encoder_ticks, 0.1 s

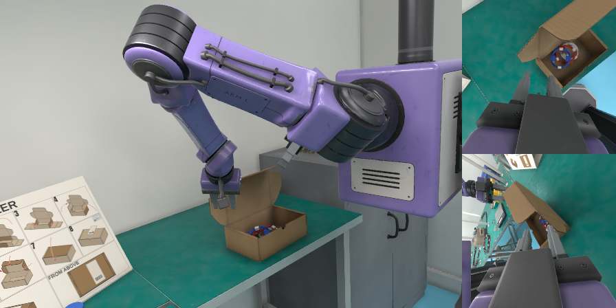R joints 62 65 109 98 -30 -70 -10, 511 -171 213, 3 83 -55, 70 -41 -58, 35. L joints 137 46 24 129 61 20 -148, 474 146 176, 43 -42 -80, -78 -62 -8, 36. Torso joints 763. Base. Camera -206 752 504, 71 -67 -21, -70 -71 -9
2758,2787,3292,3167,1711,1254,1934,35,3602,2572,2323,3514,2744,2278,369,36,763,0,0,2048

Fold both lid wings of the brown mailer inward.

2774,2780,3289,3167,1672,1231,1914,35,3671,2422,2232,3482,2935,2123,282,36,764,0,0,2048
